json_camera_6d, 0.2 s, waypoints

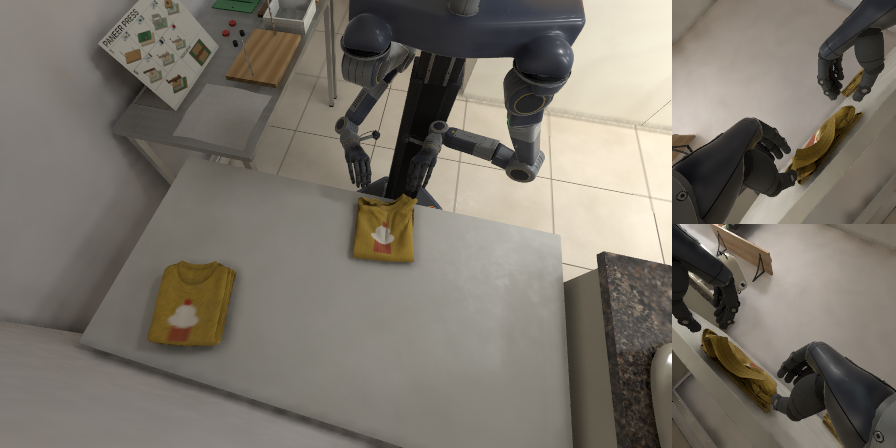R 98 -138 1053, 12 98 14, 17 12 -98, 24, tips 15 27 124, 21 66 125, 4 66 126, -12 67 122, -28 69 109. L 258 -126 1044, -23 96 16, 43 -5 90, 24, tips 15 -27 125, 21 -67 126, 4 -66 125, -12 -67 122, -28 -69 109. Base. Camera 943, -3 -44 -90
{"right": {"position": [0.098, -0.138, 1.053], "rotation": [0.979, -0.140, 0.149, 0.166, 0.120, -0.979], "gripper": 0.024, "thumb": [0.015, 0.027, 0.124], "index": [0.021, 0.066, 0.125], "middle": [0.004, 0.066, 0.126], "ring": [-0.012, 0.067, 0.122], "little": [-0.028, 0.069, 0.109]}, "left": {"position": [0.258, -0.126, 1.044], "rotation": [-0.871, -0.277, 0.405, 0.434, -0.049, 0.899], "gripper": 0.024, "thumb": [0.015, -0.027, 0.125], "index": [0.021, -0.067, 0.126], "middle": [0.004, -0.066, 0.125], "ring": [-0.012, -0.067, 0.122], "little": [-0.028, -0.069, 0.109]}, "base": [0.000, 0.000, 0.000]}

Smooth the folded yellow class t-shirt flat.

{"right": {"position": [0.099, -0.130, 1.050], "rotation": [0.979, -0.140, 0.149, 0.166, 0.120, -0.979], "gripper": 0.024, "thumb": [0.015, 0.027, 0.124], "index": [0.021, 0.067, 0.125], "middle": [0.004, 0.066, 0.126], "ring": [-0.012, 0.067, 0.122], "little": [-0.027, 0.068, 0.109]}, "left": {"position": [0.259, -0.118, 1.040], "rotation": [-0.871, -0.276, 0.406, 0.434, -0.049, 0.899], "gripper": 0.024, "thumb": [0.015, -0.027, 0.125], "index": [0.021, -0.066, 0.126], "middle": [0.004, -0.066, 0.125], "ring": [-0.012, -0.067, 0.122], "little": [-0.028, -0.069, 0.109]}, "base": [-0.008, -0.003, 0.000]}
